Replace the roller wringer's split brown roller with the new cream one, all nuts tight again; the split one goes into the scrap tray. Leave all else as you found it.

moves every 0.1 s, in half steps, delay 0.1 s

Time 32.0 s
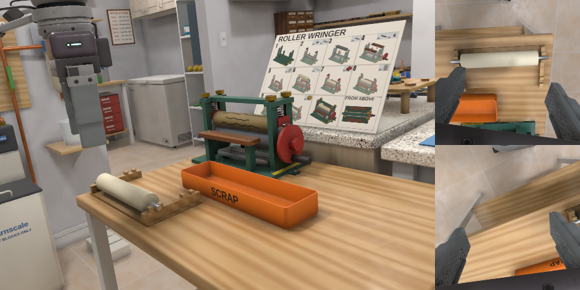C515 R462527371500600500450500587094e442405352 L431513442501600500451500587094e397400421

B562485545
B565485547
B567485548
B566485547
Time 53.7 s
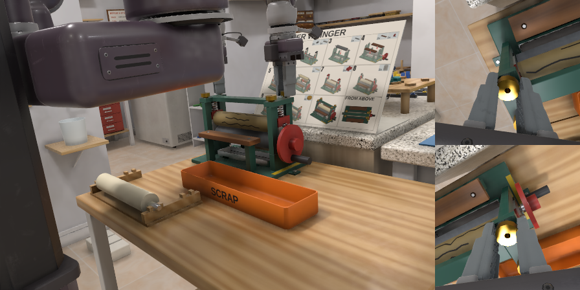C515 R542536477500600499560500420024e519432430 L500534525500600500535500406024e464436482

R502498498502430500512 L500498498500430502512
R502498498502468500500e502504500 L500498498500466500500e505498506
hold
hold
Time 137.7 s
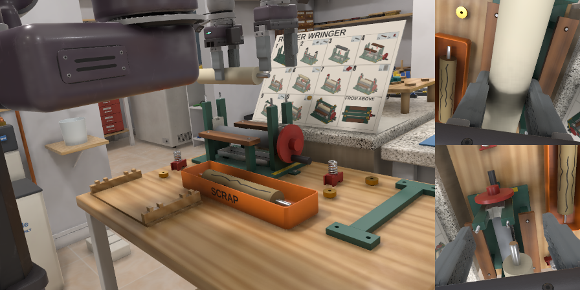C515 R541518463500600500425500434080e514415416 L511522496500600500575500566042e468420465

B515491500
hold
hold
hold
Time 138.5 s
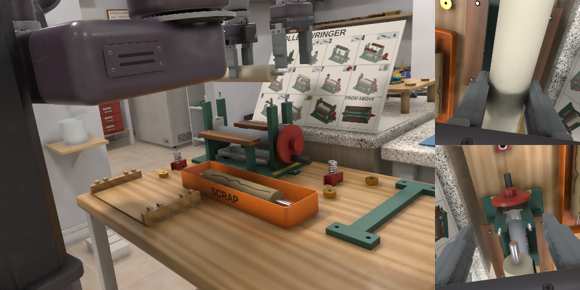C515 R546517465500600500425500434080e519415418 L516522498500600500575500566042e472421466

hold
hold
hold
L498524496
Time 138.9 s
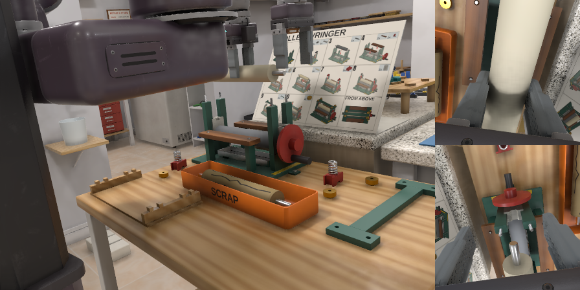C515 R545517465500600500425500434080e519415418 L516522498500600500575500566042e472420466

L496554496
L495572494
L493572495
L493564495
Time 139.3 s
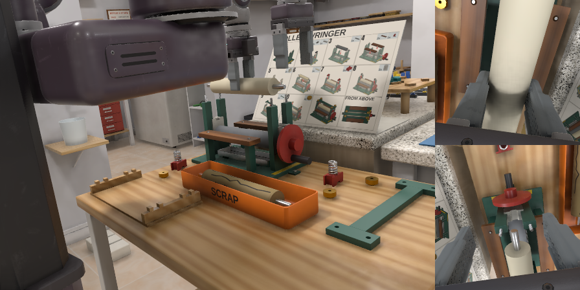C515 R546517465500600500425500434080e519415418 L516534497500600500575500566042e476429469

L495552494
L498546496
L498544498
L498544498
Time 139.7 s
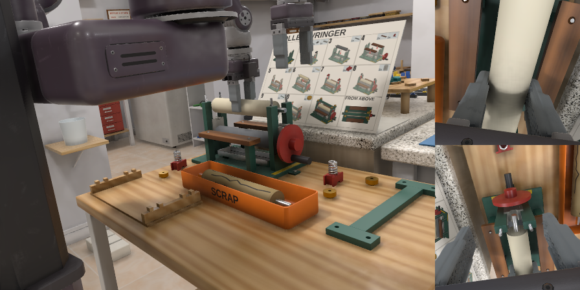C515 R546517465500600500425500434080e519415418 L515548497500600500575500566042e479437471

L498542498
L498524498
hold
L496500496
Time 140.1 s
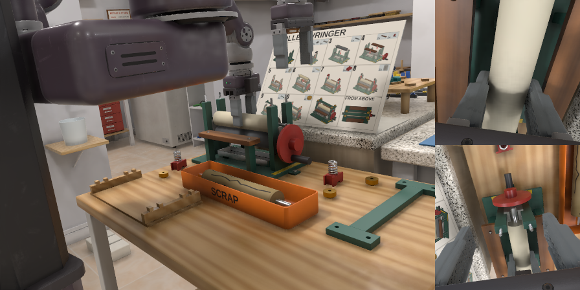C515 R546517465500600500425500434080e519415418 L515554497500600500575500566043e481441472

hold
hold
hold
L498504496500500500519
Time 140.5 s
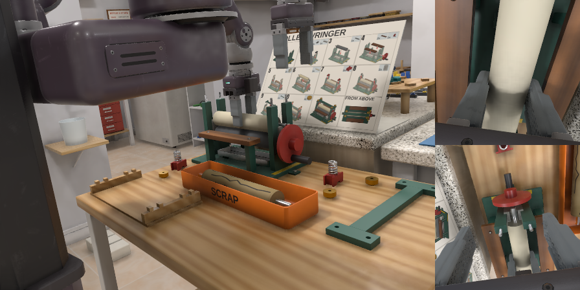C515 R546517465500600500425500434080e519415418 L515554497500600500575500566042e481441472

hold
L498500498
hold
R502504496500500500477 L498484500
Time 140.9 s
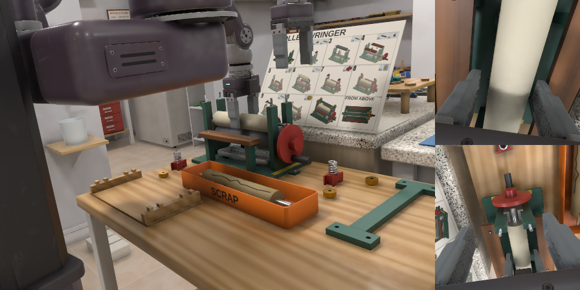C515 R546517465500600500425500434080e519415418 L515554497500600500575500566061e481442472

R505516489 L498460500
R512534481500498500500 L500440498500498500495
R519548470 L500432498
R525560465 L486434501500496500500
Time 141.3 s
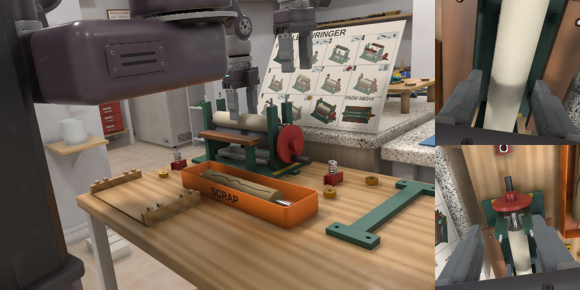C515 R548524461500600500426500433057e522418418 L515544497501600500575499566056e478434470

R527568463500498500500 L460444504498490500500
R528570461500496498500 L426462507498482502500
R528570461 L393482512500474502500
R528570461502498498500 L371504516500470502500
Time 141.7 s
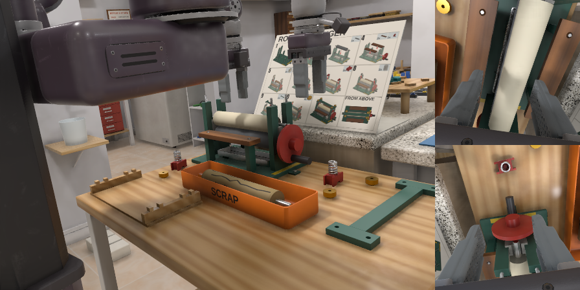C515 R554538454500600500427500432057e529426419 L504536498500600500568500573056e469423472

R528570461502498500500 L365520517500470500500
R530570461500496498500 L369538515500472500500
R530572461500496498500 L375554512500478502500
R529570463 L387572511500486502500
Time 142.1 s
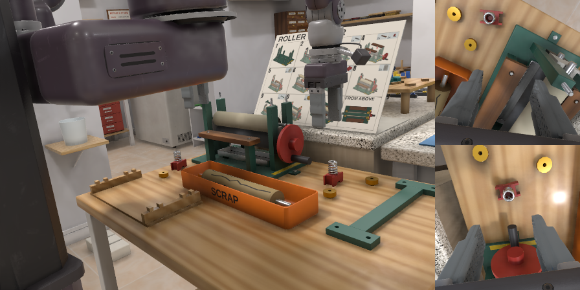C515 R561555445499600500428499430057e537437419 L474543503501600500550499586056e458422481

R527564465 L402592509
R523554470500498498500 L428598505500498502500
R518540478 L458592502
R511524485 L480566500
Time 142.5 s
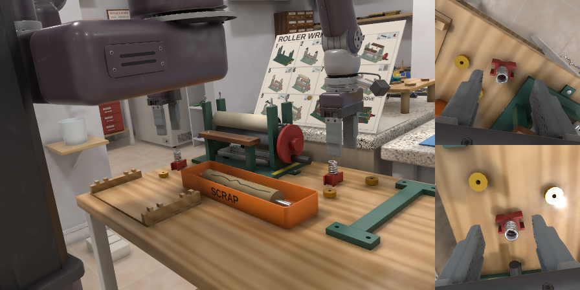C515 R565567439499600499429499429057e543447418 L459563504500600499548501588056e453437493

L492532499
hold
hold
hold
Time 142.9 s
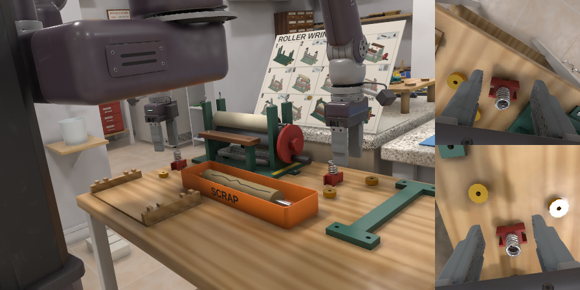C515 R566568438500600500429500429057e543448418 L458567504500600500548500588056e453441494

hold
R500500500
R502500500 L500500500
hold
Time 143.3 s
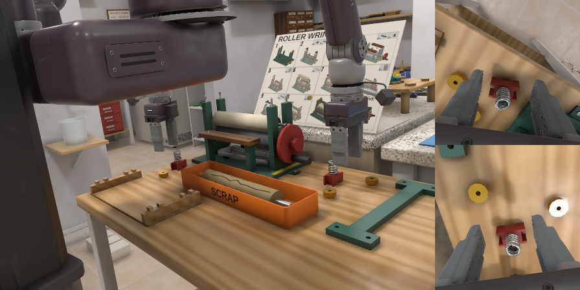C515 R566569438500600500429500429057e543448418 L458567505500600500548500588056e453441494

hold
L500498498
hold
R498500498 L502500498
R490514505 L506514495
R485528509 L511528491
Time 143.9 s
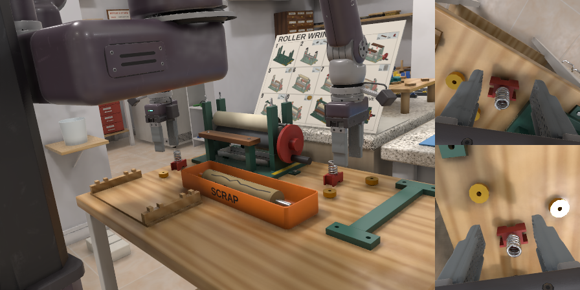C515 R566570439500600500429500429057e543449418 L459568504500600500548500588056e453443494

R487534509 L511534491
R492534505502500500500 L508534495
R496534500 L502534498
R498532498 L500532496
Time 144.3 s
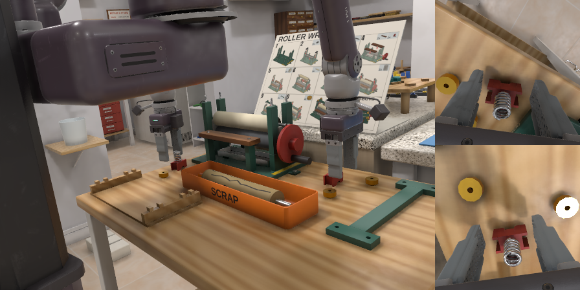C515 R564579440500600500429500430057e543456420 L461577503500600500548500588056e456450495

R498520498 L500520498
hold
hold
hold
L498498498
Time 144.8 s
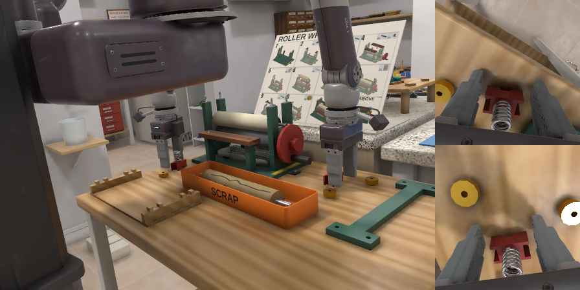C515 R564580440500600500429500429057e543459420 L461579503500600500548500588056e456453495

hold
L498498498
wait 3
R500498498500500500460 L498498498500500500460
R500498498500500500460 L498498498500500500460
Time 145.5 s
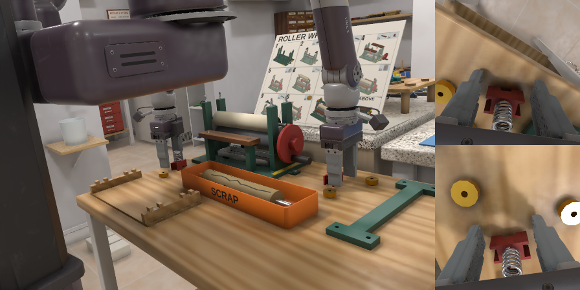C515 R564580440500600500429500429051e543459420 L461579503500600500548500588043e456453495

R498498498500500500460 L500498498500500500460
R498498498500500500490 L500498498500500500490
R498498498500500500490 L500498498500500500490
R500498500500500500490 L498498498500500500490
hold
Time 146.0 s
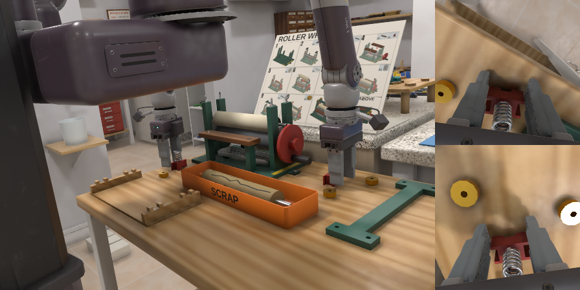C515 R564580440500600500429500430043e543459421 L461579503500600500548500588043e456453495

hold
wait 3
R498476498 L500476498
R498450498 L500448500
R494424501 L502420502500506500500
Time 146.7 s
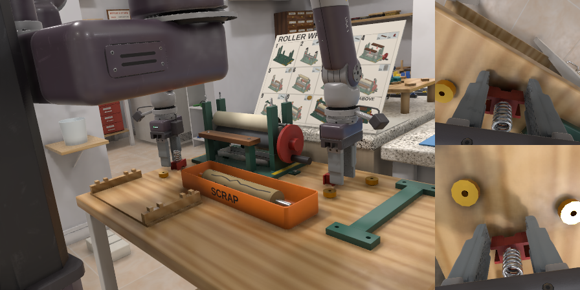C515 R564577441500600500429500430043e543454420 L461576503500600500548500588043e456448494

R491406507500502500500 L504402502500512500500
R482394518 L513388507500516500500
R471390529498502502500 L523382514498518500500
R462392542498504502500 L536384523498518500500
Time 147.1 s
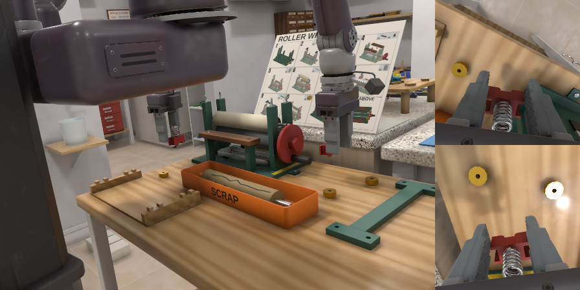C515 R560555444501600500428501430043e536436419 L463552505500600501557500582043e453428487

R455398553 L547390532498518500500
R447406557500502502500 L560400538498518500500
R444412564500502502500 L573408545500518500500
R440420568500504502500 L581424550500518500500
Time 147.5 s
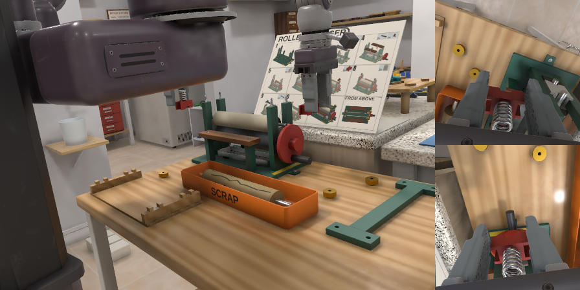C515 R552537455501600500427501432043e525423419 L473532511500600500566500575043e453416479

R440428570 L585438552500518500500
R447444559500502502500 L577458545500514498500
R460460544 L558474535500510498500
R478478524500502502500 L532488517
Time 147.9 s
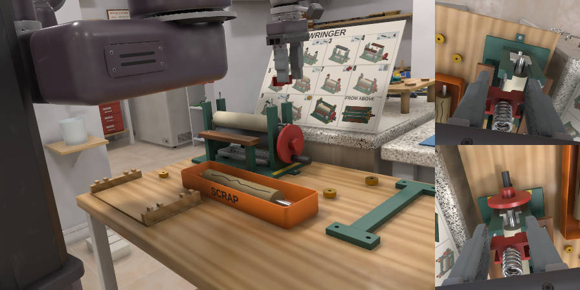C515 R541523468501600500426500433043e517419422 L490521521499600499574501567043e458420480

R491492507
hold
hold
L500498500
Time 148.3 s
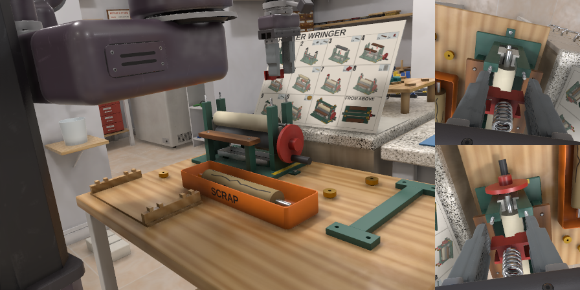C515 R539522470500600500425500434043e516419422 L492520523500600500575500566043e459420480

R500498498 L500498500
R502510496 L498510502
R505530489 L494532505502502500500
R509546487 L491546509
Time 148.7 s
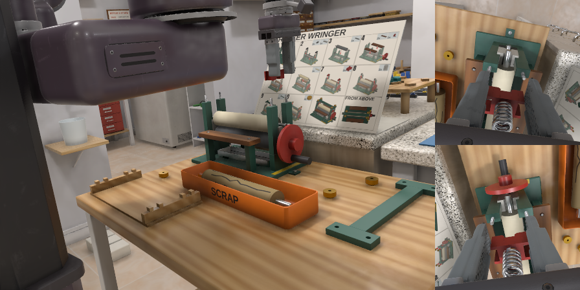C515 R539525470500600500425500434043e517420423 L492523524500600500575500566043e459422481

R509548489502498500500 L493548509
R505542493 L494542505
R502534496 L496534500
R500530496 L498530496
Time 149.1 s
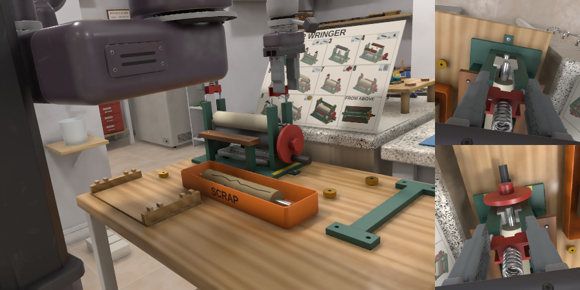C515 R541534469500600500426500433043e519426426 L491532526500600500576500566043e461428485

R498528496 L500528496
R498520496 L500522496
R500508498
hold
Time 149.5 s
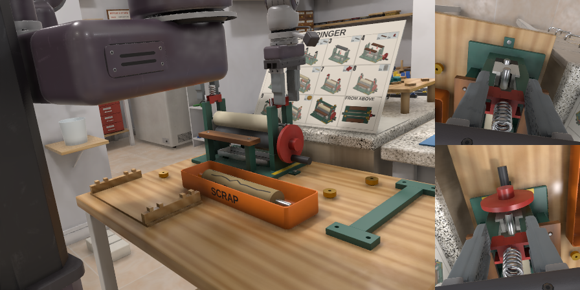C515 R541539468500600500426500433043e520429427 L491538525500600500576500565043e462432486

R500498498
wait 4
L502498498
hold
hold
hold
R500512498 L500510500
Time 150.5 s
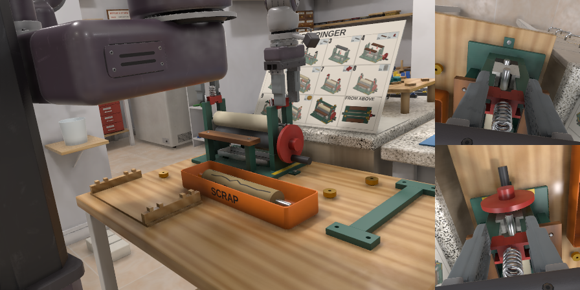C515 R541539468500600500426500433043e520429427 L491538525499600500576500565043e462432486

R500526498 L500526500
R500536498 L500534498
R500536498 L502534498
R500534498 L502534498
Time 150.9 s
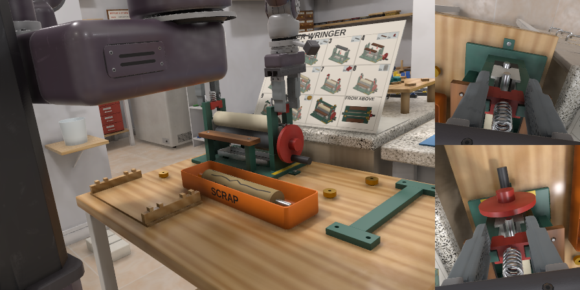C515 R541546468500600500426500433043e521434429 L491544525500600500576500565043e463436487

R500528498 L500530498
R500516498 L500518498
R500506498
hold
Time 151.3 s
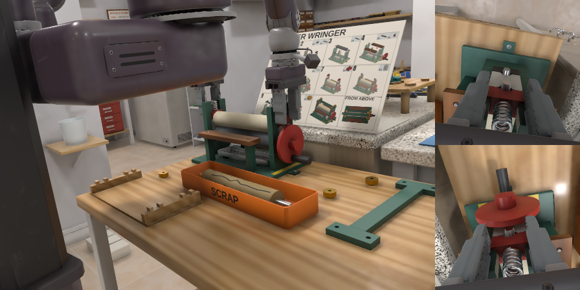C515 R541550468500600500426500433043e522437430 L491549525500600500576500565043e464439488

hold
R500500498498500500514 L500500498500500500514
hold
R500500498500500500500
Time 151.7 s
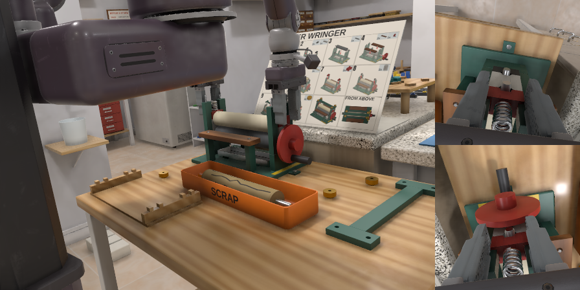C515 R541550468500600500426500433056e522437431 L491549525500600500576500565057e464440488

L500498498
R503490492500502500493 L496494500
R510478483500506500500 L492488505
R519474468500518500500 L491484507
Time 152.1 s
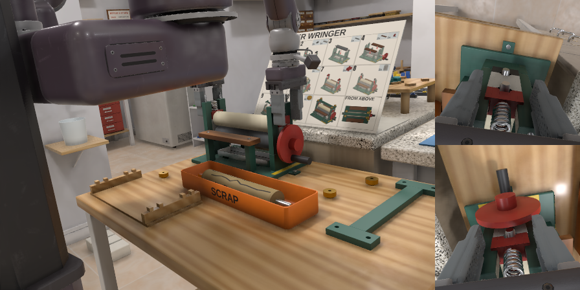C515 R541549468500600500425500434050e522435429 L491549526500600500576500565057e463439488

R527482447500534500500 L493482507
R539498422500552500500 L494478505
R549516399500570500500 L494470503
R555530386500580500500 L494460503500500500523
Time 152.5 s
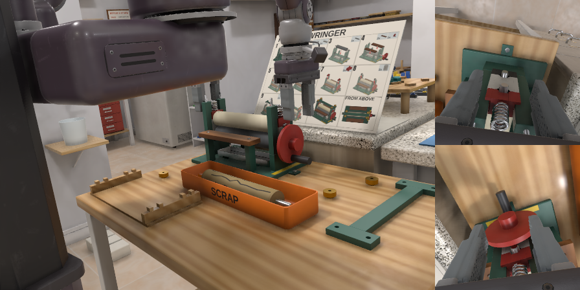C515 R548547455500600501409500459050e528431422 L489545528500600500576500565057e461436488

R557536384498582500500 L494452503
R557540384498582500500 L494446503
R555544384498582498500 L494444505
R553546384498582498500 L494446505
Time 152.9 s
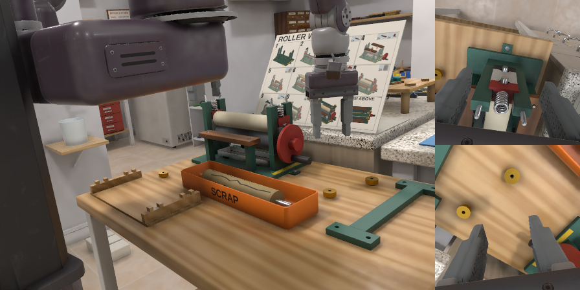C515 R560556430499600501402499518050e541434410 L488534529500600500576500565080e459429486

R553548386498582498500 L494452505
R549544399498574498500 L494462505500498500500
R540536418500560498500 L494472503
R525522447500538498500 L496482500
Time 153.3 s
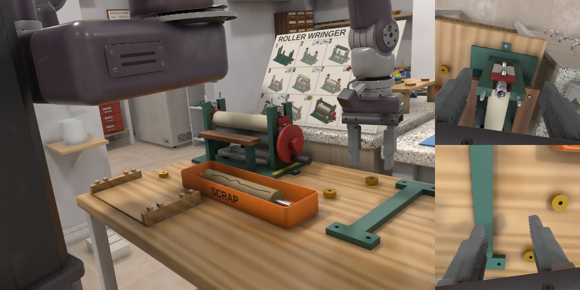C515 R571566407500600501430499571050e552442398 L487525530500600501575500566080e457424485

R510508475498516498500
R499500494498504498500 L496498500
hold
R498500500500500500500
